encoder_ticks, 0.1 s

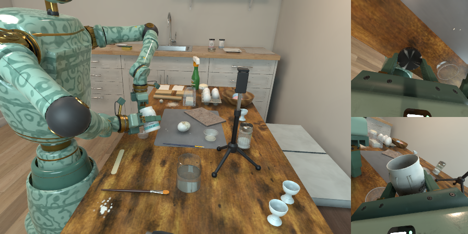R joints 81 34 -125 121 -25 -76 -77, 464 -20 93, 77 62 -14, 58 -60 55, 61. L joints 110 30 -125 125 97 -71 141, 376 127 48, 0 -1 -100, 43 -90 0, 58. Torso joints 251. Camera 625 -832 482, -8 91 -41, 100 10 2
2975,2431,621,3430,1758,1182,1176,61,3296,2390,627,3469,3155,1238,3649,58,251

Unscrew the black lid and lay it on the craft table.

2981,2412,603,3428,1774,1131,1081,51,3252,2390,611,3447,3098,1252,3651,48,251
